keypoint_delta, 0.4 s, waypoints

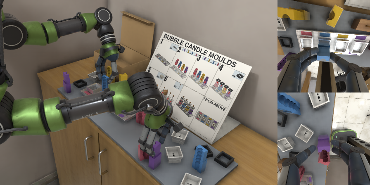R 68 579 613, 0 100 0, -65 0 -76, 40, tips 0 -30 145, 12 28 147, -12 28 147. L -119 566 992, -14 98 -11, 69 1 -72, 27, tips 0 22 145, 12 -21 147, -12 -22 146. Base. Camera 678, 2 54 84, 100 -3 0

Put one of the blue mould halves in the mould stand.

R500502500503499504497499497t500500500i500500500m500500500 L500504500490500510511501488t500492498i500505498m500506498 B500500500
